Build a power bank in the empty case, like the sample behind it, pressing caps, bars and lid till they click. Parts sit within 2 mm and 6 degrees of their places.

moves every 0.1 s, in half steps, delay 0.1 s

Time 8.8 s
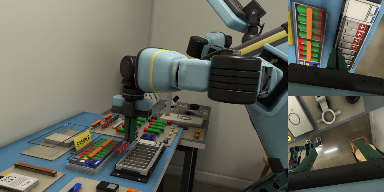C512 R618545662500600500538500593110e569504604 L498580440500600500597500475004e551521384

L500510500
hold
L500500500
hold
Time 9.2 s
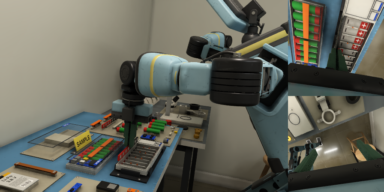C512 R618545662500600501538499593110e569504604 L499583439500600500597500475004e551522384

hold
L501502502
L503504503
L503510501502500499500
L502516499
L500516500
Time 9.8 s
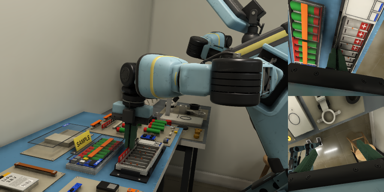C512 R618545662500600500538500593110e569504604 L499585439500600500597500475004e551522384

L500514500
L500510500
L500506500
hold
